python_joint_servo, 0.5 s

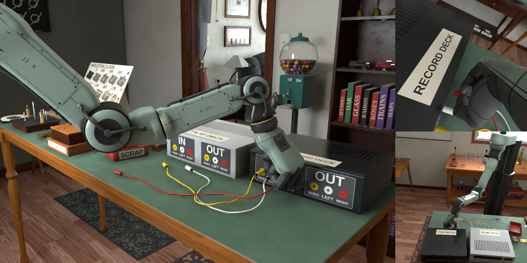R joints -15 36 72 -10 -90 66, 744 176 32, -7 39 -92, 65 -68 -34, 0, tips 22 42 128, 25 66 130, 8 54 76, -13 52 68. Torso joints 640. Base. Camera 567 -685 405, -4 97 -26, 100 4 -1
arm.servo_j([-0.262, 0.627, 1.253, -0.179, -1.568, 1.147])
arm.gripper.move(0.000)
arm.move_thumb(0.022, 0.042, 0.128)
arm.move_index(0.025, 0.066, 0.130)
arm.move_middle(0.008, 0.054, 0.076)
arm.move_ring(-0.013, 0.052, 0.068)
torso.move(0.640)
base.move(0.000, 0.000, 0.000)

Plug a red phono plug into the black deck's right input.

arm.servo_j([-0.266, 0.634, 1.239, -0.180, -1.562, 1.152])
arm.move_thumb(0.023, 0.052, 0.124)
arm.move_index(0.026, 0.057, 0.126)
arm.move_ring(-0.013, 0.051, 0.068)
